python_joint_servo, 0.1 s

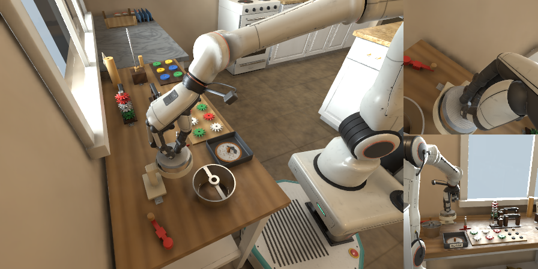R joints 16 5 107 19 43 -58, 637 -77 981, 2 2 -100, 98 21 2, 0, tips 22 55 176, 34 76 178, 9 75 178, -14 60 80, -31 60 73. Torso joints 416. Camera 623 316 1414, -13 -71 -70, -98 19 -1
arm.servo_j([0.284, 0.082, 1.872, 0.329, 0.756, -1.021])
arm.gripper.move(0.000)
arm.move_thumb(0.022, 0.055, 0.176)
arm.move_index(0.034, 0.076, 0.178)
arm.move_middle(0.009, 0.075, 0.178)
arm.move_ring(-0.014, 0.060, 0.080)
arm.move_little(-0.031, 0.060, 0.073)
torso.move(0.416)

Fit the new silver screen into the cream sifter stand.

arm.servo_j([0.290, 0.090, 1.908, 0.393, 0.710, -1.066])
arm.move_thumb(0.023, 0.069, 0.172)
arm.move_index(0.032, 0.068, 0.175)
arm.move_middle(0.008, 0.068, 0.174)
arm.move_little(-0.031, 0.060, 0.072)
